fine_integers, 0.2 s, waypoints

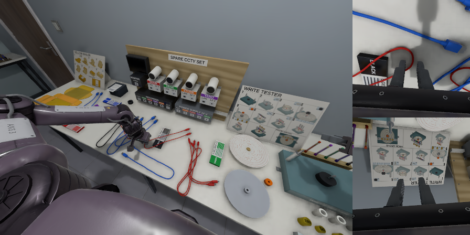R 553 -361 315, 76 20 -62, -26 97 0, 26. L 410 370 29, 21 3 -98, -15 99 0, 21. Base. Head 24 46. Camera 128 33 658, 63 28 -72, 41 -91 0
55342,-36065,31525,-2890,22216,1398,2626,41018,36972,2869,-2205,29198,219,2070,0,0,0,4173,8044

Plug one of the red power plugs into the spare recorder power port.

55309,-36077,31537,-2885,22214,1410,2626,41503,36813,5310,-2223,29203,217,2070,0,3,-1,4170,8044
